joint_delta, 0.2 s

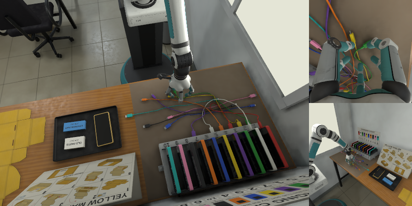R joints -9 33 109 4 30 -95, 586 87 847, 12 5 -99, -18 98 3, 60, tips 0 -37 145, 37 -11 146, 23 31 146, -23 31 147, -37 -12 147. Torso joints 654. Base. Camera 929 -98 1599, -38 6 -92, 20 98 -2

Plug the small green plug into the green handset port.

R501503507517490489502t500498501i501500501m500500500r500500500l501500500 B500500500
